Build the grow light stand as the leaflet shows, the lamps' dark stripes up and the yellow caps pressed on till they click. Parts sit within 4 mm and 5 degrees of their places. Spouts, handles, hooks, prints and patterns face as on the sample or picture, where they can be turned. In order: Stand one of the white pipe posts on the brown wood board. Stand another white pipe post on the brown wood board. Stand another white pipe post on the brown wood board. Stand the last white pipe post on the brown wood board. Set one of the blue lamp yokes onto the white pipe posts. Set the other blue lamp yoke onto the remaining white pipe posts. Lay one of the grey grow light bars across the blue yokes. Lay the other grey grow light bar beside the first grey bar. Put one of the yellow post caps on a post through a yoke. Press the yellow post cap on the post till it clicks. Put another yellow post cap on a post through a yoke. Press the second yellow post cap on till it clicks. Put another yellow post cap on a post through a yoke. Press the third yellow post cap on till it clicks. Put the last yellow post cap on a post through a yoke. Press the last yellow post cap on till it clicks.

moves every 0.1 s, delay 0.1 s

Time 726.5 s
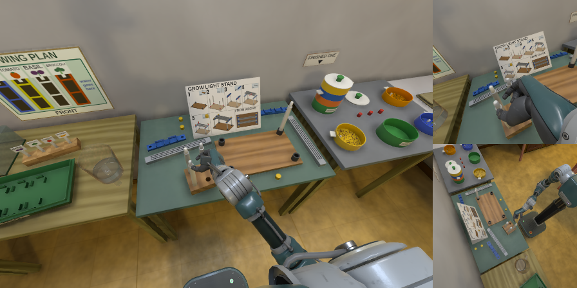C552 R481640341428565523531500595011t515529624i515566625m506544574r490540565l479539559e560634245 E485552

R489511503t500504499i500496499m500500499
R490509503t500497501i499501501m500500501r500500501l501500501
R492507502t500502500i500499500
R495503500t501506499i501495499m500500498r500500498l500500498
Rt500498500i500501500m500500501r500499500l500499500
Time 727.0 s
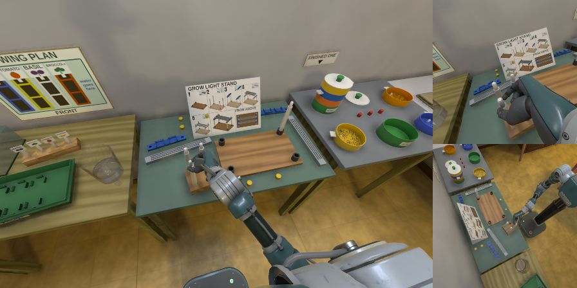C552 R477644342428565523531501595007t515532624i516564625m506544573r490541565l479540559e556635245 E485552

Ri499502501r500500501
Rt499500501i499502501l500500501
Rt500504500i500497500
Rt500505500i500495500
Rt500505500i500495500
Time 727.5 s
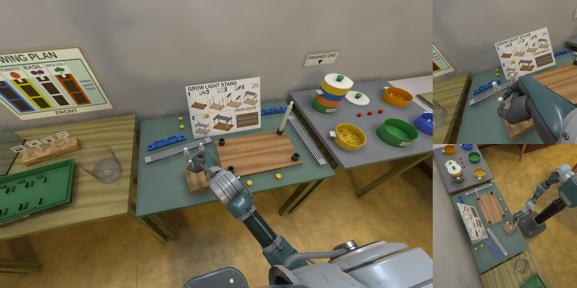C552 R477644342428565523531501595005t515533624i515563625m506543574r490540566l478539559e556635245 E485552

Rt500504500i501496500
Rt500504500i501495500
Rt500503499i500496499m500500499r500500499
Rt501507497i501491497m500500497r500500498l501500498
Rt501512495i502488495r500500497
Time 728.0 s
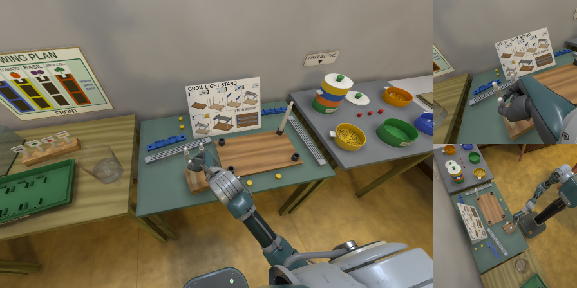C552 R477644342428565523531501595002t515535625i516559626m506544573r490541565l479539559e556635245 E485552

Rm500500497r500500497l501500497
R499498499t501514496i502489496m500500497r500500497
R499493499t501513496m500500497r500500497l501500498
R499487499m500500497r500500497l500500498
R499483499
R499482499m500500497r500500497l500500498e500500507
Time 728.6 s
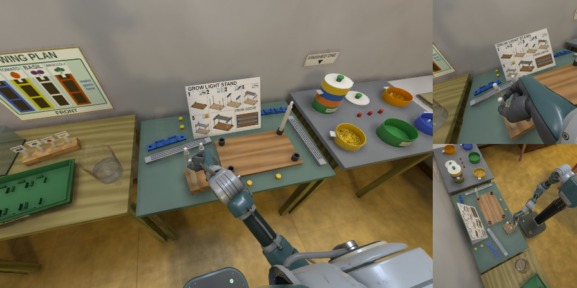C552 R477641342428565523531501595001t515536624i516559625m507544568r490540561l479539555e556635246 E485552

R499488499e501500505
Rm500500497r500501497l500501498e502500502
hold
Rm500500497l500501498
R500498499
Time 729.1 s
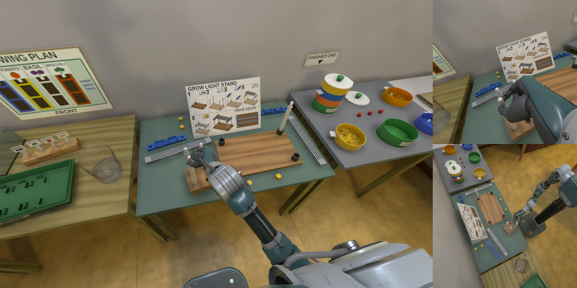C552 R477637342428565523531501595001t515536624i516559625m507544564r490541557l478540552e556635248 E485552

R500489499m500501498r499501499l500501499
R501480499
R508477501501501500500
R518479504
R531483508500501500500
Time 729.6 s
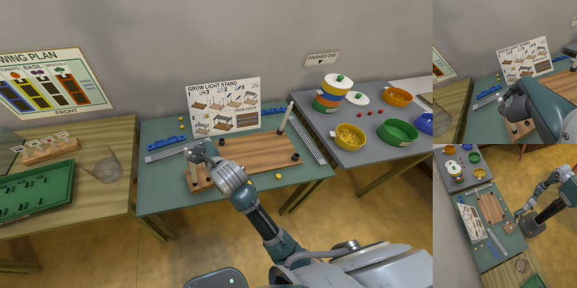C552 R481629343428565524532500595001t515536624i516559625m507545562r490542556l478541551e558634251 E485552

R542487511500502500500e535489508
R548490512500503500500
R549491512500503500500
R548493512500503500500
R548495512500504499500
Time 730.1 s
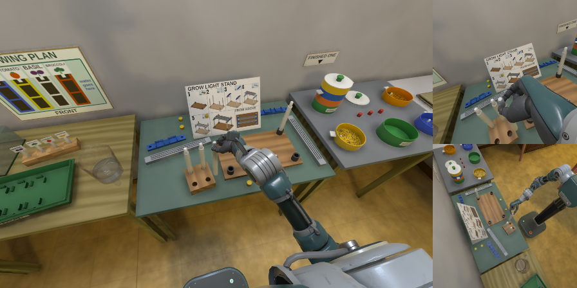C552 R505623350429565527536500593001t515536624i516559625m507545562r490542556l478541551e575628252 E485552

R549498512500505499500
R549499513500505500500
R549501513500505500500t503513496r500501499e529481491
R549501513500505500500e528480492
R549502513500505500500e525481492
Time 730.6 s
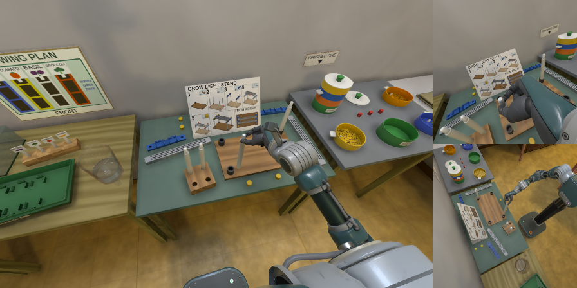C552 R530623357432565533544500590001t516536624i516559625m507545562r490542556l478541551e590619248 E485552

R549502513500505500500
R549503513501505499500
R549502513501505499500
R549502514500505500500
R549502514500504500500
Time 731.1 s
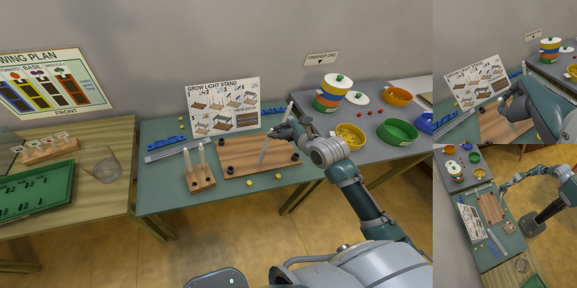C552 R556624364435565539551500586001t516536624i516559625m507545562r490543556l478541551e599610246 E485552

R549503514500504500500
R549503513500504500500
R549503513500505500500
R549503513500505499500e514481507
R548504514500505499500
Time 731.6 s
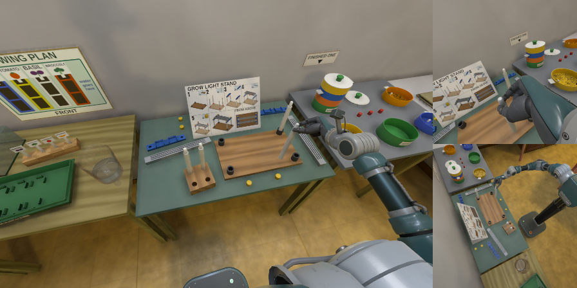C552 R582626372437565543557501582001t516536624i516559625m507545562r490543556l478541551e606601247 E485552

R545504513500505500500
R535505510501504500500
R523505506501504499500
R511503502t501512496
hold
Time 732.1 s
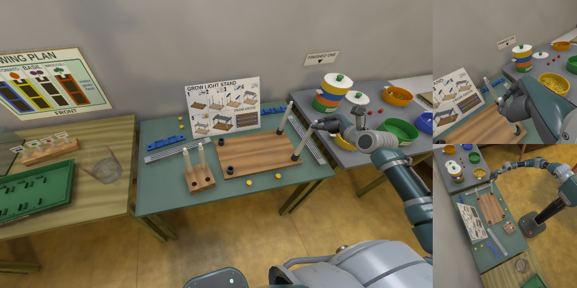C552 R598629377440565547562500578001t516536624i516559625m507545562r490543556l478541551e608597251 E485552

R499498498500500500500
hold
hold
hold
hold
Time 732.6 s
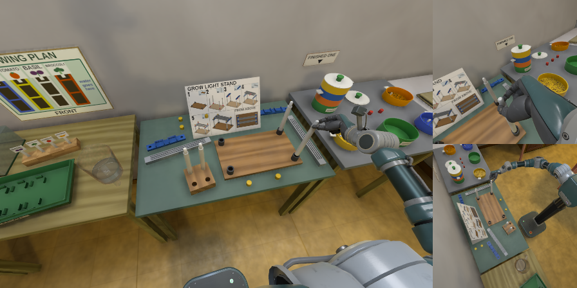C552 R598628377440565547562500578001t516536624i516559625m507545562r490543556l478541551e608597251 E485552

hold
R498499498
hold
hold
R498498499
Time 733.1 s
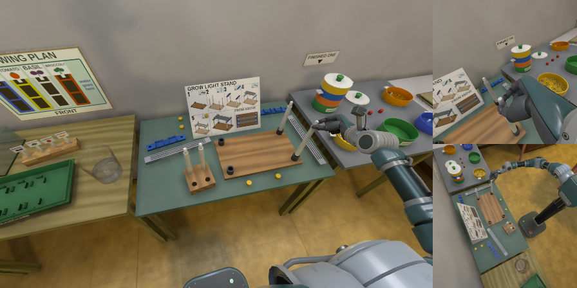C552 R598628377440565547562500578001t516536624i516559625m507545562r490543556l478541551e608597251 E485552

hold
R498499499
R499502498
R498506498502499499500
R498508498
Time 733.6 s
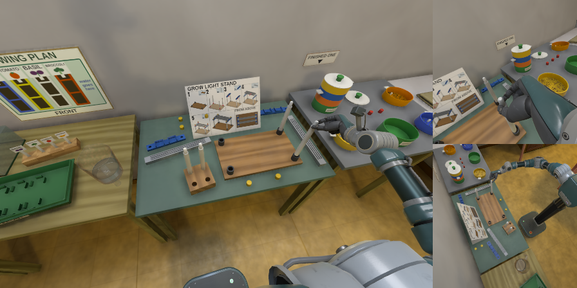C552 R598630377440565548562499579001t516536624i516559625m507545562r490543556l478541551e608598251 E485552

R499508499
R499505499
hold
Rt499512496
hold
hold
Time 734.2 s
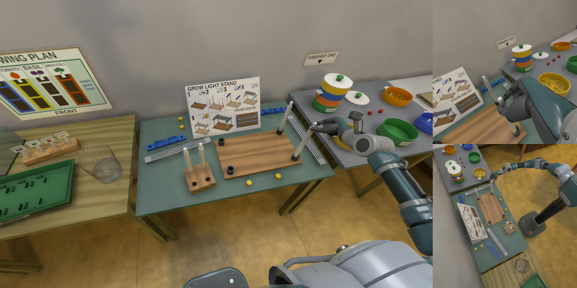C552 R598632377440564548561498579001t516536624i516559625m507545562r490543556l478541551e608599251 E485552

R499496498
R498492498
R498492499
hold
hold
R499498498
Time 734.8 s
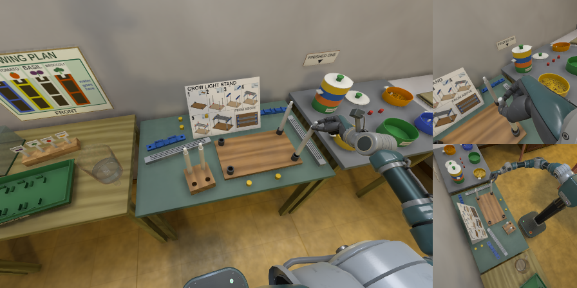C552 R598630377440564548561498579001t515536624i516559625m507545562r490543556l478541551e608598250 E485552

hold
hold
R499498499498500500500
R499498500497501501500
R500501500497501501500t502512496
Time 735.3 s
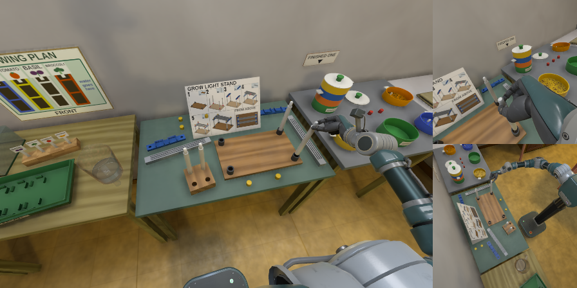C552 R598629377440565547561500579001t515536624i516559625m507545562r490543556l478541551e608597251 E485552

R499505499
R499506499
R499506498
R499504498
hold
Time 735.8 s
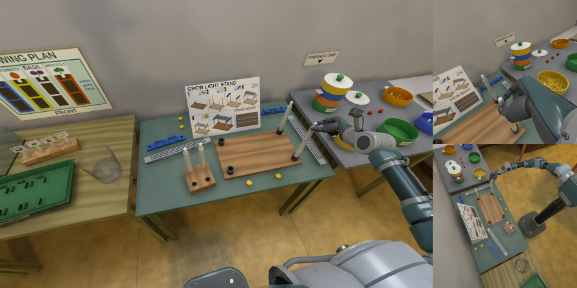C552 R598632377440565546562502578001t516536624i516559625m507545562r490543556l478541551e608598251 E485552

hold
hold
hold
R499506499
R498511499
R498516498
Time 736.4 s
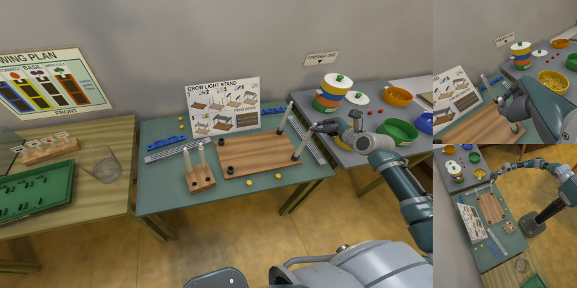C552 R598633377440565546562501578001t516536624i516559625m507545562r490543556l478541551e608599252 E485552

R499518498
R499519499
R498519499
R498517499
R498516498499500499500
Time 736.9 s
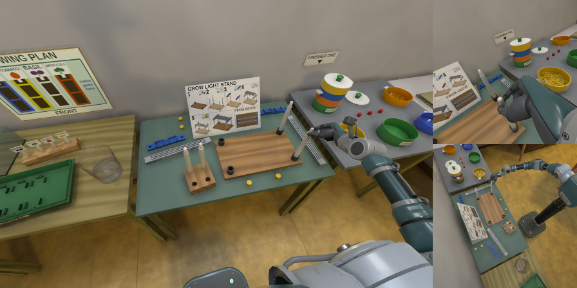C551 R599640378440565547562501578001t517536624i517559625m507545562r490543556l478541551e606601253 E485552

R498515497
hold
hold
R498506498
R498500497t499510497i500491497e505494499
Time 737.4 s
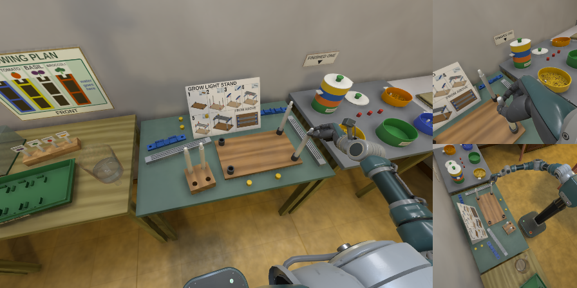C551 R599640378440565547562500578001t518536624i517558625m507545562r490543556l478541551e606602253 E485552

R498498498t500503499i500497499e504494499
Rt501499500i501500500
R497498498t501499500i501501500
Rt501498500i500502500
R498497499t501498500i500502500
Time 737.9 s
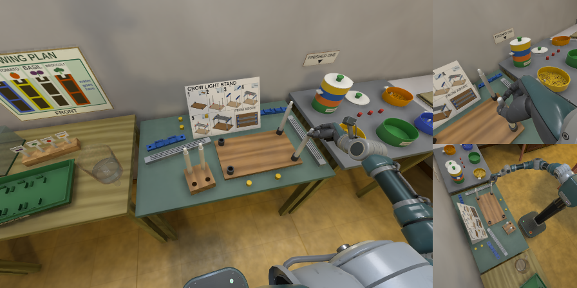C552 R598640377440566546562502578005t517533624i517561625m507545562r490543556l478541551e606600252 E485552

R500496498t500494500i499505500m500499502r500499501l500499501
R504490495t499494500i499505500m500499506r500497503
R508484490t498497500i499502500m500499508r500498506l501498505
R505476489t498497500i499503500m500499507r500499504l501499504
R495470490m500500502r500500503l501498504
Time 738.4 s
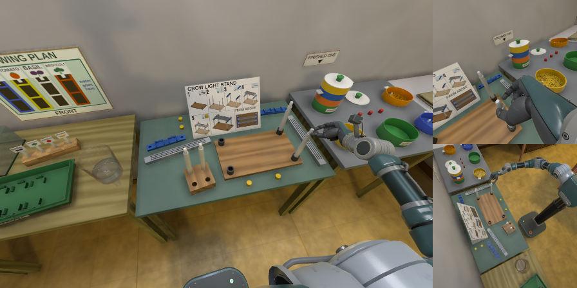C552 R601634374441566546562502578012t516528624i516566625m507543570r490540561l478539555e608597249 E485552

R480464492t499498500m499500502r500501504l500500504
R467462492m499500502
R456468492r500501503
R449477491m500500502r500500502l501500501
R445488491500499501500e491513502
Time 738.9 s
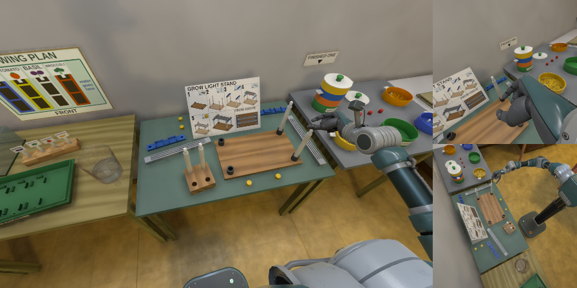C552 R584618370441566546563501578015t515526624i516568625m506543573r490541565l478539559e608599246 E485552

R444496491r500499501e489516504
R444502491m500501501e484521506
R444506491e480525506
R444509491e477526507
R445511491e474526507
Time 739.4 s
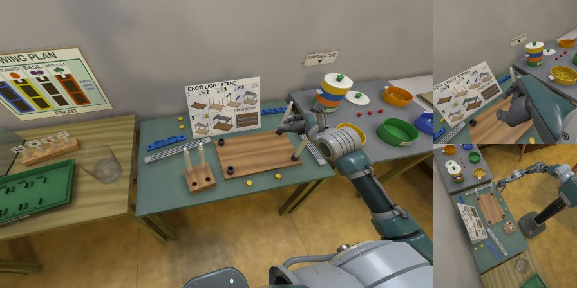C552 R556619366441566546562501578015t515526624i516568625m506544574r490540566l479539559e599610249 E485552

R446513491e470527506
R446514491501500500500e467527505
R446514491
R446514491
R446513491
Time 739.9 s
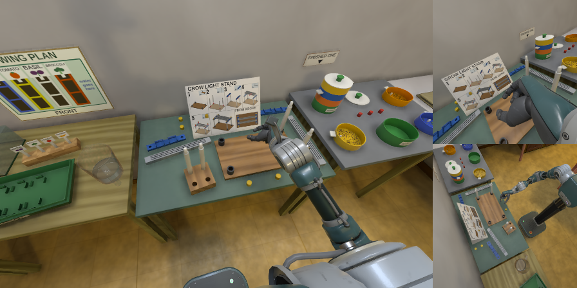C552 R529627363441566547563501578015t515526624i516568625m506544574r490540566l479539559e581625252 E485552

R446514491e461519502
R447514491e461516501
R447513492501499500500e460515500
R448512492e460513499
R452512493e463510499
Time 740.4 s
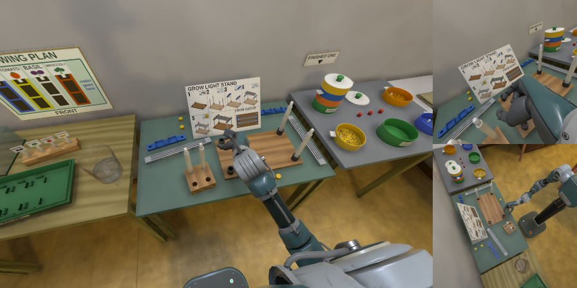C552 R502634359441565547562500578015t515526624i516568625m506544574r490540566l479539559e559634252 E485552

R463510495e472506500
R475508497e487502504
R488505498e498500505
Re502500503
hold
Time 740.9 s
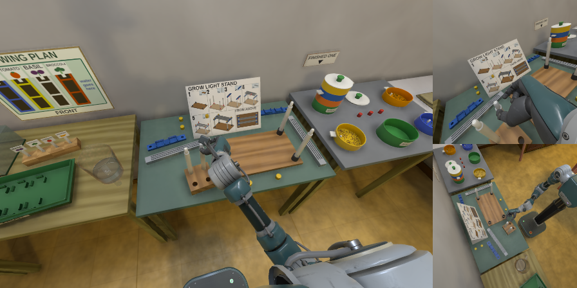C552 R491638358441565547562500578015t515526624i516568625m506544574r490540566l479539559e552635253 E485552

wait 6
R500500499
hold
R500500499
hold
hold
R497504501501501500500t500501500
R494509503t500506499i500496499m500500499r500500499
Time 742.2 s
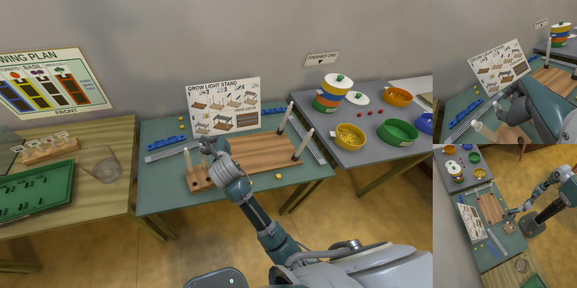C552 R491638358441565547562500578015t515526624i516568625m506544574r490540566l479539559e552635253 E485552

R491512505t500502500i500499500m500500501r500501500e501498508
R490511506t500502500i500498500m500499500r500501500e507496515
R492509506t500506499i500494499m500500498r500500498l500500499e504497513
R493506504t500499500i500501500m500501500r500499500l500500501
R495503501t500504499i500497499m500501500l500500499
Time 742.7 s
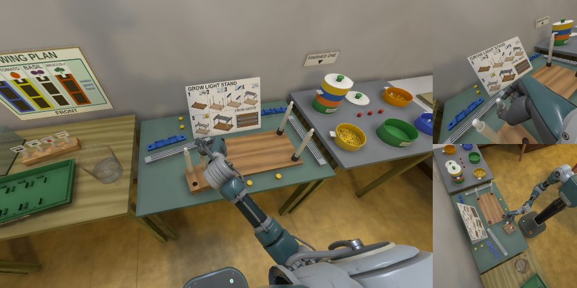C552 R487643362441565548563500578007t515532624i516563624m506543573r490541565l479539559e552635257 E485552

Rt499496501i499502501m500500502r500500501l500500501
hold
Rt500500501
Rt500505500i500496500
Rt500506500i500495500
Rt500506500i501495500
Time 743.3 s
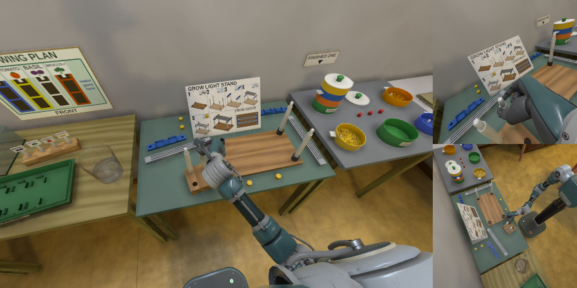C552 R486644362441565548563500578007t515532625i515564625m506543574r490540566l479539560e552635258 E485552

Rt500505500i501495500
Rt500500499i501494500
Rt500503499i500496499
Rt501508497i501493497m500500498r500500499l500500499
Rt501514496i501491496m500500497r500500497l501500497
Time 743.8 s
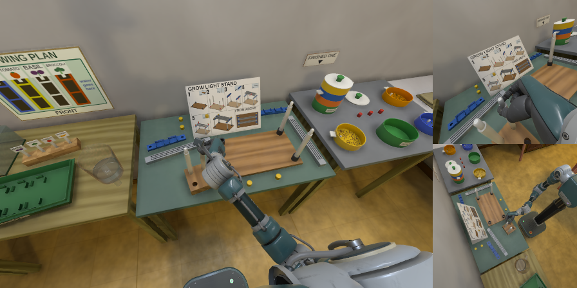C552 R486644362441565548563500578003t515534625i516559626m506544575r490540566l479539560e552635258 E485552

Ri501490497
R499498499t501508498i501494498m500500497r500500497
R499493499t501506499i501495499m500500497r500500497l500500498
R499487499i501495498m500500497l500500498
R499482499m500500497r500500497l500500498
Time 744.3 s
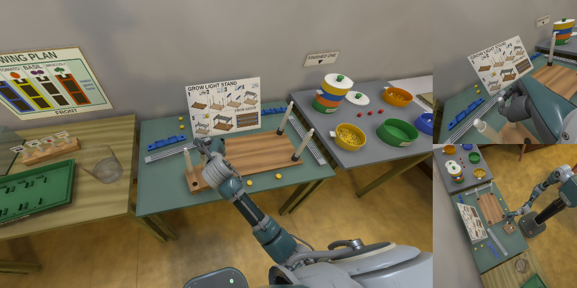C552 R486642362441565548563500578002t515536625i516560626m506544570r490540562l479539556e551635258 E485552

R500482498m500500497r500501498l500501498
R500488498t501507497i501493498m500500497
Rt500508497i501492498m500500497r500501498l500501498
R499499499t500509497i501490497m500500497
Rt501511497i502489497m500501498r500501498l500501498
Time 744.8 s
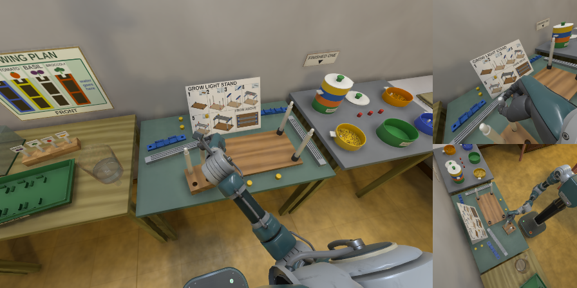C552 R487637362441565548563500578001t515536624i516560625m507544565r490541559l479540553e551635260 E485552

Rt502512496i502488496m500501498
Rt502513496i502488496r499501499
R499494499r499501499l500501499
R499485499
R501479502r500501499e501498513
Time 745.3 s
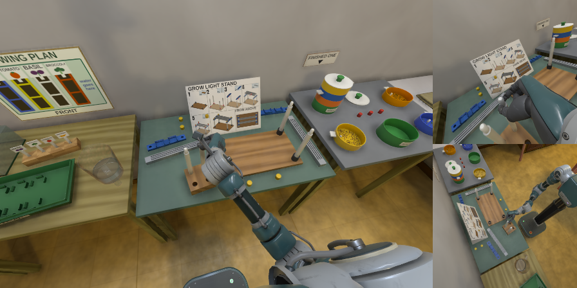C552 R486635362441565548563500578001t515536624i516560625m507545563r490542557l478542551e550634260 E485552

R504478508
R510482518
R516487529
R520491537
R522492541
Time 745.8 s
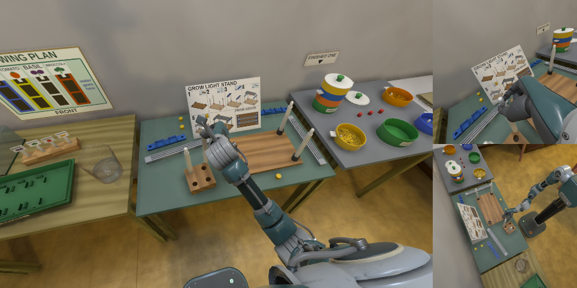C552 R491627371441565548563500578001t515536624i516560625m507545563r490543556l478542551e553631271 E485552

R523493542e512485530
R523496542500500499500
R524500540
R523506538
R519509532
